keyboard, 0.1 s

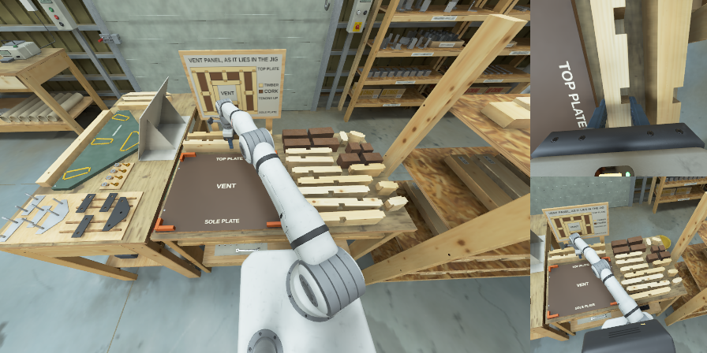R -187 669 757, 0 100 2, 0 -2 100, 37. Base. Head -2 52. Camera 718, 0 79 62, 100 0 0

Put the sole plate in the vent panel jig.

> r7 x11
